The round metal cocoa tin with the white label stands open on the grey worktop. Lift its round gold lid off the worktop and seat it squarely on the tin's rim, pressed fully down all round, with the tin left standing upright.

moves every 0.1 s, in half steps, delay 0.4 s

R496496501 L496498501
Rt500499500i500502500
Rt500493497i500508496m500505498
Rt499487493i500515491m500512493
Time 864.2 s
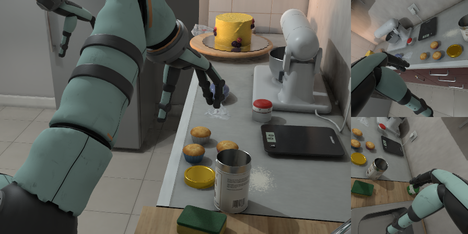C526 R503573405500600500579500561081t513490603i518589604m503590605e462573336 L447576487500600500421500439081t513510603i518411604m503410605e376536527

Rt500483489i500521486m500515490
Rt499486489i500516489m500515489
Ri500510491m500511492
Rt499496496i500506493m500506495
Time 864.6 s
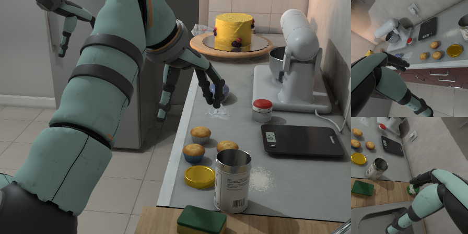C526 R503573405500600500579500561081t512486602i518592603m503592604e462573336 L447576487500600500421500439081t513510603i518411604m503410605e376536527

Rt501498498
hold
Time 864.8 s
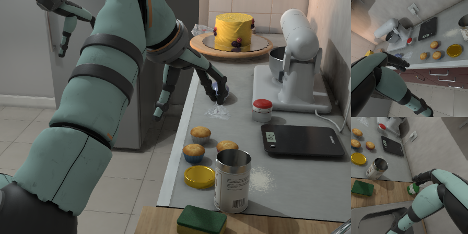C526 R503573405500600500579500561081t512475595i518604597m503602597e462573336 L447576487500600500421500439081t513510603i518411604m503410605e376536527

Ri500500499
hold
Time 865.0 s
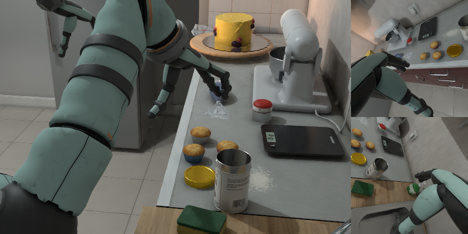C526 R503573405500600500579500561081t511470590i518608594m503609592e462573336 L447576487500600500421500439081t513510603i518411604m503410605e376536527

Re508508503
hold
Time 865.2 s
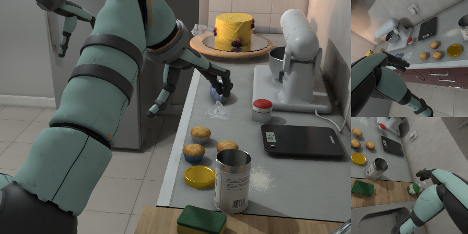C526 R503573405500600500579500561081t512469589i518611590m503611591e462573336 L447576487500600500421500439081t513510603i518411604m503410605e376536527

Re512512507
Re518520509
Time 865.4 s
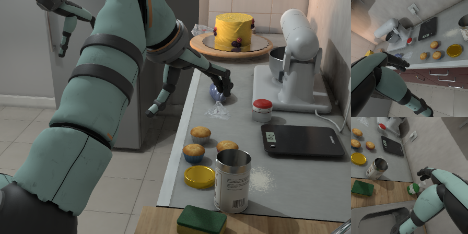C526 R503573405500600500579500561081t512469589i518611589m503611591e462573336 L447576487500600500421500439081t513510603i518411604m503410605e376536527

Re519520511
R497498501t500502502i500497503m500498502e519522511
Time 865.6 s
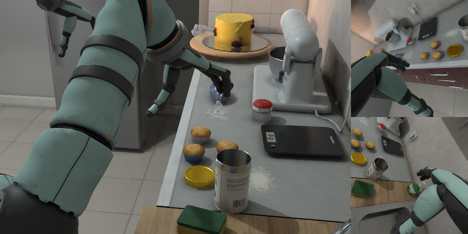C526 R503573405500600501579500561081t512469589i518611589m503611591e463574336 L447576487500600500421500439081t513510603i518411604m503410605e376536527

R498508516t500507506i500491507m500492506e515510512
R502520537t500510508i500494505m500494505
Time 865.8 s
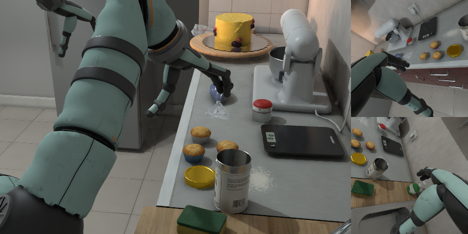C526 R503573405500600501579500561081t512469589i518611589m503611591e465576337 L447576487500600500421500439081t513510603i518411604m503410605e376536527

R503530556501500498500t500505505i500493505m500495504e503482510
R503538567t501500500m500495504e509482516
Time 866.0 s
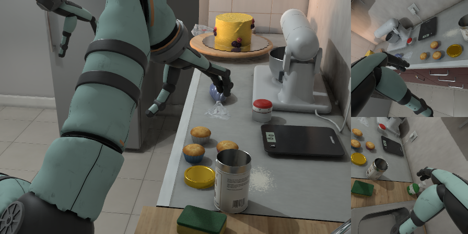C526 R503573405500600501579500561081t512469589i518611590m503611591e467579339 L447576487500600500421500439081t513510603i518411604m503410605e376536527

R507544575t500498498e534506536 L497496501
R510546584t500501500i500498501
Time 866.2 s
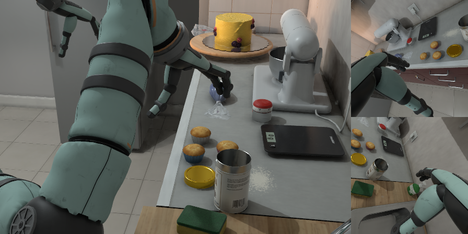C526 R504575408500600500579500561081t512473593i518605594m503606595e468577340 L447576487500600500421500439081t513510603i518411604m503410605e376536527

R510548591t500503502m500499500
R508550590t500504502i500496502m500498500
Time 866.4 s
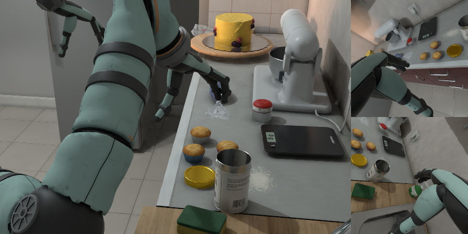C526 R505579414500600500579500561081t512477597i518602596m503604597e468575341 L447576487500600500421500439081t513510603i518411604m503410605e376536527

R504550589503500497500t500500499i501500500m500500499
R505548587t500502501i500499501m500499501
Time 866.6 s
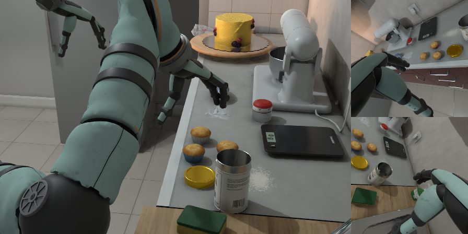C526 R506584423500600500579500561081t513475595i518601597m503601599e475578348 L447575487500600500421500439081t513510603i518411604m503410605e376536527

R506548585t500500501i500502499m500501500
R507550587
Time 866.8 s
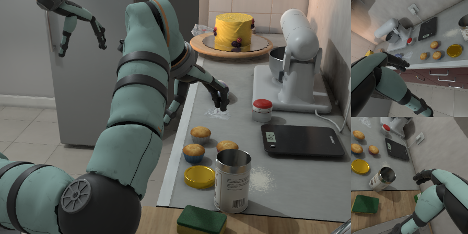C526 R507590433500600500579500561081t513478597i517600598m503600599e481583356 L447576487500600500421500439081t513510603i518411604m503410605e376536527

R509552588e521552584
R509550586e513554581
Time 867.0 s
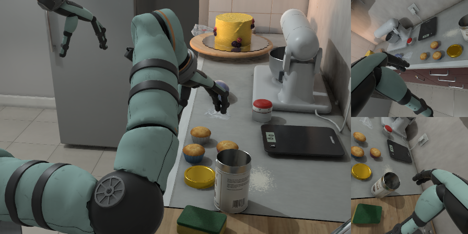C526 R509596442501600500579499561081t513479597i518598598m503599599e486587364 L447575487500600500421500439081t513510603i518411604m503410605e376536527

R509556582
R506562579503500497500
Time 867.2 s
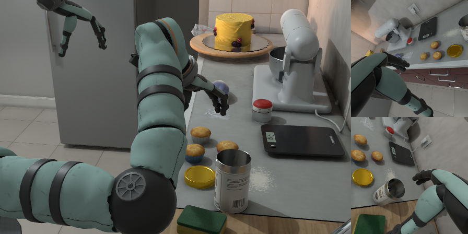C526 R510602452501600500579499561081t513479598i518599598m503600599e489592373 L447575487500600500421500439081t513510603i518411604m503410605e376536527

R505568570
R504576559
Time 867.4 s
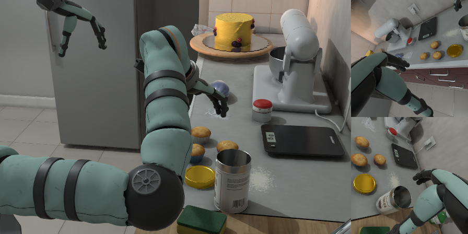C526 R511608462501600500579499561081t513479598i518600598m503600599e490597382 L447575487500600500421500439081t513510603i518411604m503410605e376536527

R503580544
R502578530
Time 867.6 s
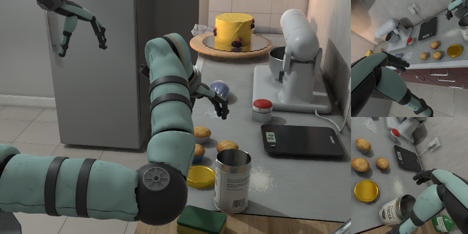C526 R512614471501600501579499561081t513479598i518600598m503600599e491602389 L447575487500600500421500439081t513510603i518411604m503410605e376536527

R499572521
R499562515
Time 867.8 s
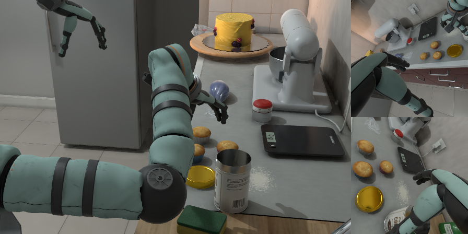C526 R513622478502600501579498561081t513479598i518600598m503600599e490607395 L447575487500600500421500439081t513510603i518411604m503410605e376536527

R498550510501500498500
R499538508
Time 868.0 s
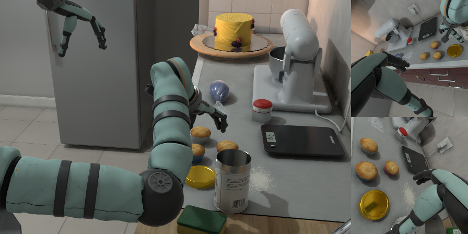C526 R514633483502600501579498561081t513479598i518600598m503600599e489612397 L447575487500600500421500439081t513510603i518411604m503410605e376536527

R498520506
hold
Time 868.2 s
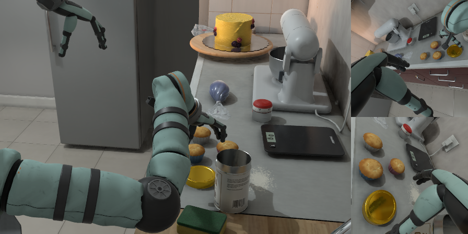C526 R514639485502600501579498561081t513479598i518600598m503600599e487616398 L447575487500600500421500439081t513510603i518411604m503410605e376536527

R498498499
hold
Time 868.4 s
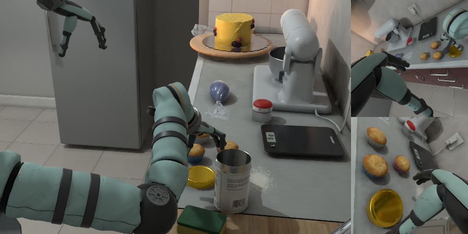C526 R514645486502600501579497561081t513479598i518600598m503600599e487619399 L447575487500600500421500439081t513510603i518411604m503410605e376536527

hold
hold
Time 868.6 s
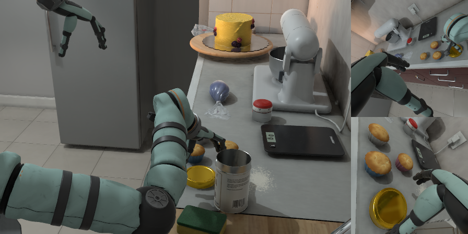C526 R514647487503600501579497561081t513479598i518600598m503600599e486619399 L447575487500600500421500439081t513510603i518411604m503410605e376536527

R496496501
R496494501
R496494499
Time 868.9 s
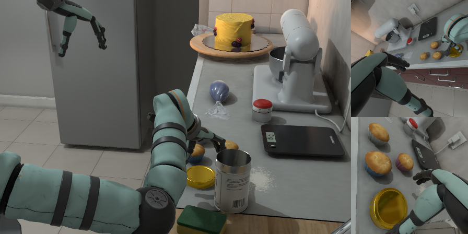C526 R514647487503600502579497561081t513479598i518600598m503600599e486619399 L447575487500600500421500439081t513510603i518411604m503410605e376536527

hold
hold
R496514499
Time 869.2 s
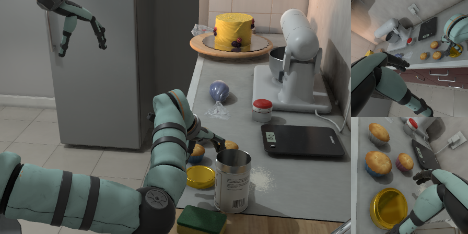C526 R514646487503600502579497561081t513479598i518600598m503600599e486619399 L447575487500600500421500439081t513510603i518411604m503410605e376536527

R494532498
R496538499
R496536499
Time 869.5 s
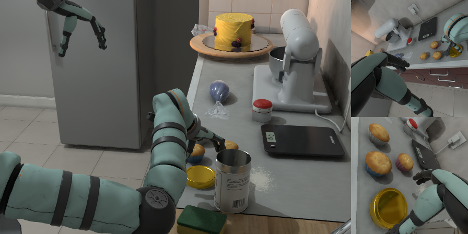C526 R514646487503600502579497561081t513479598i518600598m503600599e486619399 L447575487500600500421500439081t513510603i518411604m503410605e376536527

R496528499
R498518499
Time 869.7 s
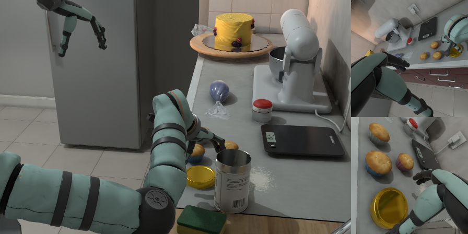C526 R514649486503600502579497561081t513479598i518600598m503600599e486621398 L447575487500600500421500439081t513510603i518411604m503410605e376536527

R498508499
hold
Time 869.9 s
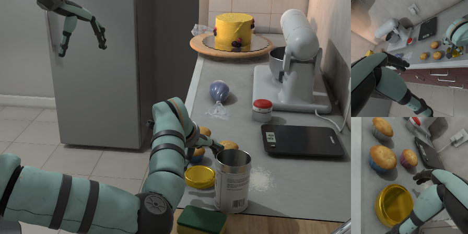C526 R514654486503600502579497561081t513479598i518600598m503600599e485623398 L447575487500600500421500439081t513510603i518411604m503410605e376536527

hold
Rt500502501i500497502m500498502
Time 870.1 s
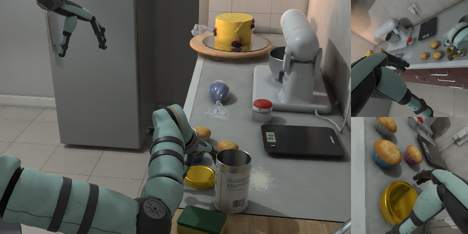C526 R514657486503600502579497561081t513479598i518600598m503600599e484625398 L447575487500600500421500439081t513510603i518411604m503410605e376536527

Rt500509505i500492505m500492505
Rt500512506i500488507m500488506
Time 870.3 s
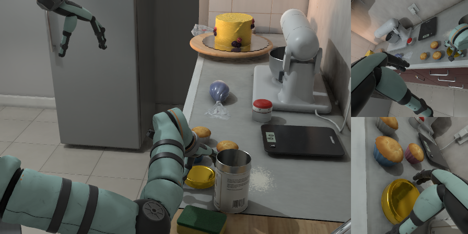C526 R514658486503600502579497561081t513479598i518600598m503600599e484625398 L447575487500600500421500439081t513510603i518411604m503410605e376536527

Ri500488506m500487504
Rt500508503i500488503m500488502
Ri500498501m500496501
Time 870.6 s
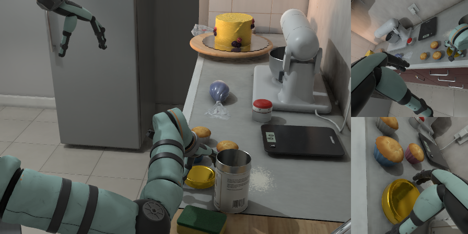C526 R514658486503600502579497561081t513481599i518597600m503598601e484625398 L447575487500600500421500439081t513510603i518411604m503410605e376536527

R498498499t500501500i500499500
Rt500515503i500491502m500496500
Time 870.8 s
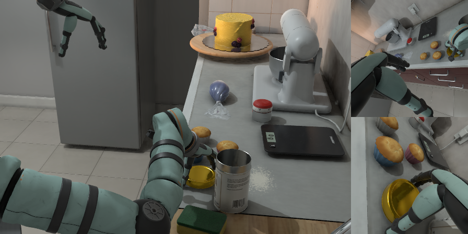C526 R514658486503600502579497561081t513489603i518590604m503589605e484625398 L447575487500600500421500439081t513510603i518411604m503410605e376536527

Rt501528504i499479504m500490500
Rt501539502i499474503m500486500
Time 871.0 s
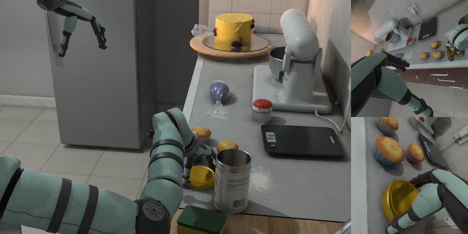C526 R514658486503600502579497561081t513489603i518588605m503585605e484625398 L447575487500600500421500439081t513510603i518411604m503410605e376536527

R496500499500500500500t501539502m500488500
R496500499
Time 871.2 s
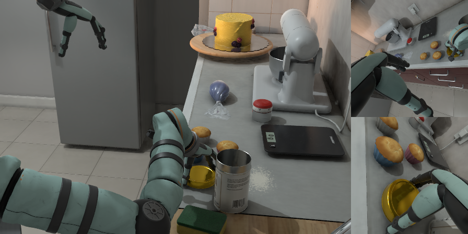C526 R514657486503600502579497561081t513490603i518587605m503585605e484625398 L447575487500600500421500439081t513510603i518411604m503410605e376536527

hold
hold
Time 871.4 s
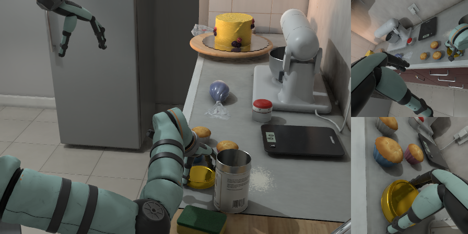C526 R514657486503600502579496561081t513491604i518585605m503583605e484625398 L447575487500600500421500439081t513510603i518411604m503410605e376536527

R498480499
R498458499
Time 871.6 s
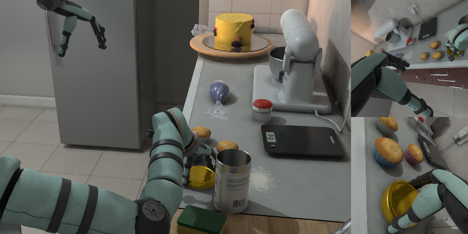C526 R514657486503600502579496561080t512490603i518584606m503582606e484625397 L447575487500600500421500439081t513510603i518411604m503410605e376536527

R498438499
R498422499
R496408499
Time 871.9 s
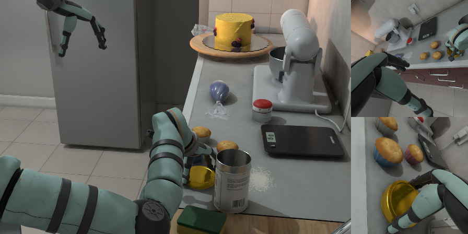C526 R514657486503600502579496561080t512490603i518584606m503582606e485624398 L447575487500600500421500439081t513510603i518411604m503410605e376536527

R498398499
R503396491
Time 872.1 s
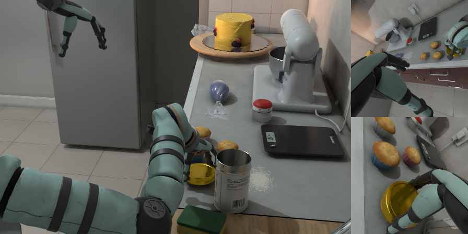C526 R514650486503600502579496561080t512490603i518584606m503582606e486621398 L447575487500600500421500439081t513510603i518411604m503410605e376536527

R511400481
R528420459
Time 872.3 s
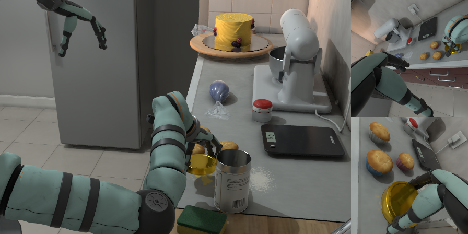C526 R514643486503600502579496561080t512490603i518584606m503582606e487616399 L447575487500600500421500439081t513510603i518411604m503410605e376536527

R539444440
R543472433t503540502i498479502m501490500
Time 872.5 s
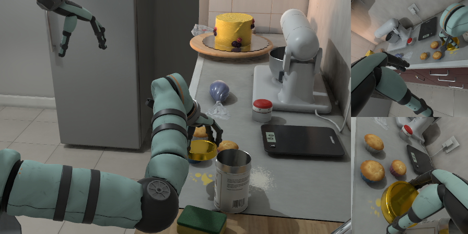C526 R514631486503600502579496561080t512490603i518584606m503582606e489610400 L447575487500600500421500439081t513510603i518411604m503410605e376536527

R542494436
R535500445
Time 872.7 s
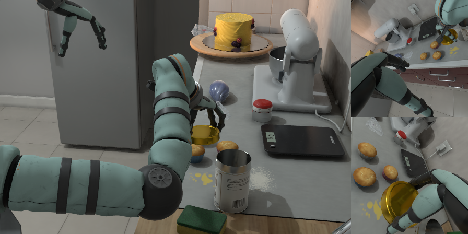C526 R516621483503600502579496561080t512490603i518583606m503582606e490605397 L447575487500600500421500439081t513510603i518411604m503410605e376536527

R529502455
R521502465
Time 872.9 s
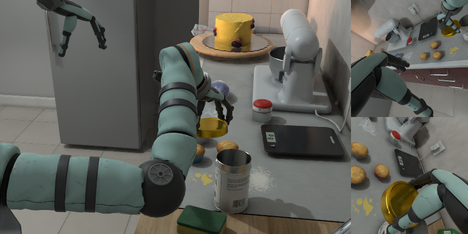C526 R521616476503600502579496561080t512490603i518584606m503582606e490604391 L447575487500600500421500439081t513510603i518411604m503410605e376536527

R513500475
R505498487
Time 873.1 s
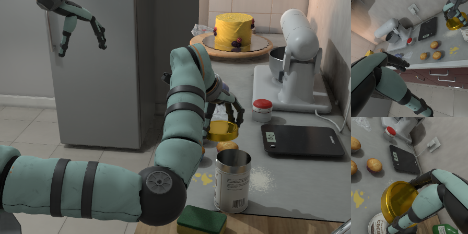C526 R526617469503600502579497561080t512490603i518584606m503582606e490604386 L447575487500600500421500439081t513510603i518411604m503410605e376536527

R499496496
hold
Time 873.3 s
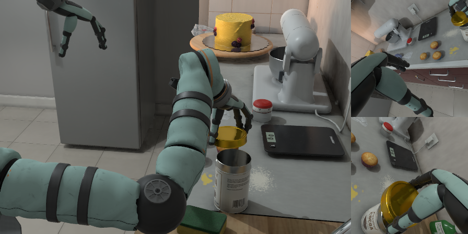C526 R529617464503600502579497561080t512490603i518584606m503582606e490604383 L447575487500600500421500439081t513510603i518411604m503410605e376536527

hold
R492516497515500493500
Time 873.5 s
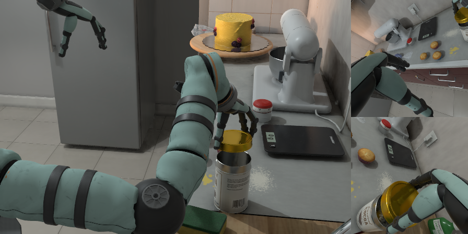C526 R531618462503600502579497561080t512490603i518584606m503582606e490604381 L447575487500600500421500439081t513510603i518411604m503410605e376536527

R489534496528500487500
R491530495519500490500
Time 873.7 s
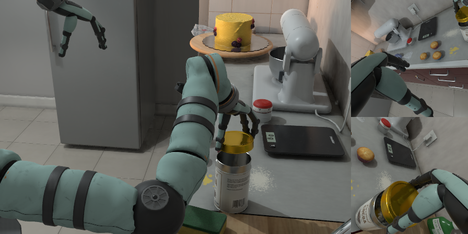C526 R531617461503600502579497561080t512490603i518584606m503582606e490604381 L447575487500600500421500439081t513510603i518411604m503410605e376536527

R496520499
R501512504502500501500
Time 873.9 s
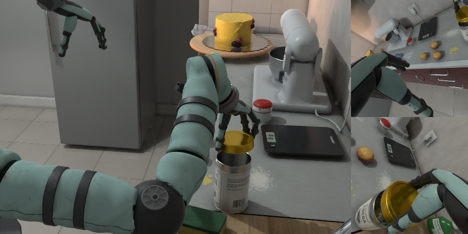C526 R531619462505600507579492561080t512490603i518584606m503582606e489606379 L447575487500600500421500439081t513510603i518411604m503410605e376536527

R504504508
R502500505497500501500
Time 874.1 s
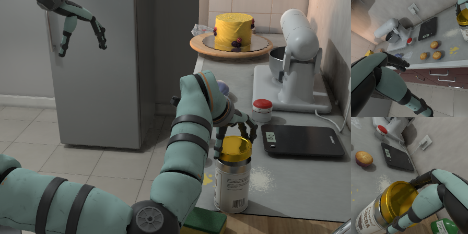C526 R530623461509598515579484560080t512490603i518584606m503582606e487611374 L447575487500600500421500439081t513510603i518411604m503410605e376536527

R499500502496500505500
R497500501495500509500
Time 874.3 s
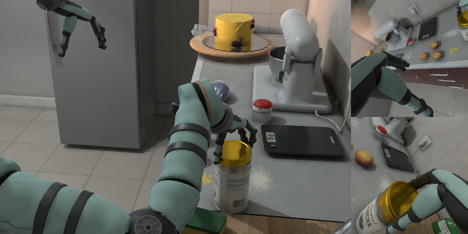C526 R530625461509598515579483560080t512490603i518584606m503582606e487612374 L447575487500600500421500439081t513510603i518411604m503410605e376536527

R498502499493500508500
R497504501493500508500
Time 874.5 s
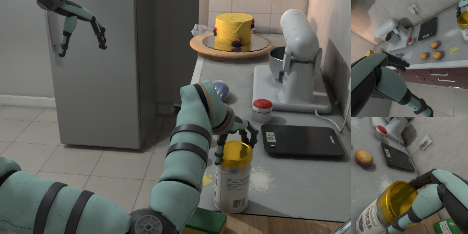C526 R531625462509599514579484560080t512490603i518584606m503582606e487612375 L447575487500600500421500439081t513510603i518411604m503410605e376536527

R497504501493500508500
R497502501496500505500
